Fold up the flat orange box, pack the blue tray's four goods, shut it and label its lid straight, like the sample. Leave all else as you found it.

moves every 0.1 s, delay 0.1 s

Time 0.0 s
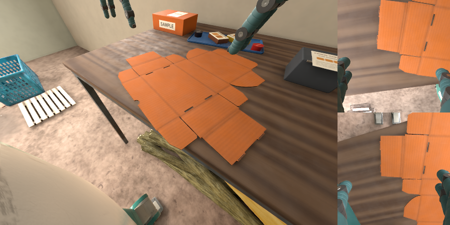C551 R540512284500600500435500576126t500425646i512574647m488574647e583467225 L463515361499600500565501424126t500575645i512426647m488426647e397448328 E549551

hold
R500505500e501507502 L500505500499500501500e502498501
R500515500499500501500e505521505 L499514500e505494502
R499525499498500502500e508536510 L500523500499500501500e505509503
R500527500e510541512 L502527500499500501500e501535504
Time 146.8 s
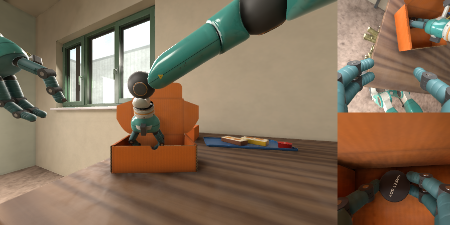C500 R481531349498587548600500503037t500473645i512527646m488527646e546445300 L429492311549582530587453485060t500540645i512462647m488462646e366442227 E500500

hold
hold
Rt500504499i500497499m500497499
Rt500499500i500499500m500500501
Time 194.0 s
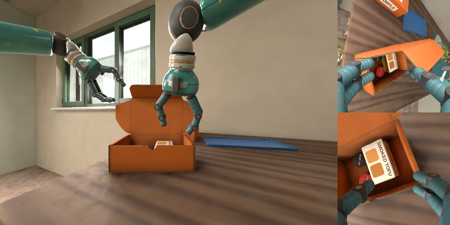C500 R508505327492592538595519474060t500461646i512538646m488538646e579423286 L448476352573566517568431475060t500539646i512462647m488462646e381464277 E500500

R534494512503484507500 L490511506513505510500
R535494512503484507500e550516476 L495514507513505510500
R535493513504484508500e545517474 L499516508512506511500
R531493514504484507500 L501517508512506511500
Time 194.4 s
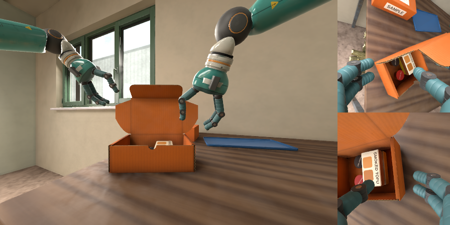C500 R520502331474589539595529496060t500461646i512538646m488538646e603429278 L442480354565572525574447460060t500539646i512462647m488462646e378464274 E500500

R527492517505484505500 L501516509512506511500
R519491521506484503500 L500515508511505510500
R511490524507484500500 L500511506508504507500
R504489527508483498500 L500506503505502504500
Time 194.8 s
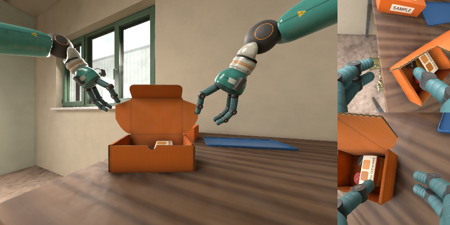C500 R533498339456582536589538523060t500461646i512538646m488538646e615437270 L442487358554577534577470444060t500539646i512462647m488462646e379465275 E500500

R500488529509483498500 L500502501
R499488530509484497500 L500500500500500500500
R500489529509485497500
R499491524507487498500
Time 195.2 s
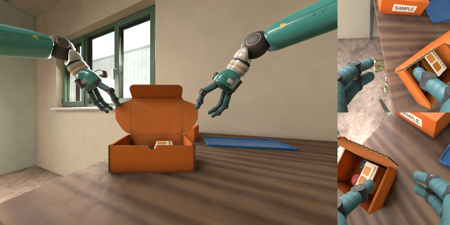C500 R534493352449579534582531549060t500461646i512538646m488538646e613440275 L442489359552578536577475441060t500539646i512462647m488462646e379465275 E500500

R499493518505491499500
R499496509503495499500 L500500500
hold
R500500500
